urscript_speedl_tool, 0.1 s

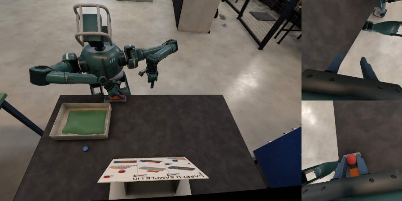R -163 812 660, 55 83 5, 9 0 -100, 26. L 42 741 725, 0 100 -1, -34 0 94, 50. Base. Camera 863, 5 79 61, 100 -6 0

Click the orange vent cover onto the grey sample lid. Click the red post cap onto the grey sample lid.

speedl(in_tool([-0.026, -0.001, 0.029, 0.00, 0.00, 0.00]), a=5) # right
rq_move(254) # right
speedl(in_tool([0.000, 0.000, 0.000, 0.00, 0.00, 0.00]), a=5) # left
rq_move(138) # left
set_base([0.000, 0.000, 0.00])
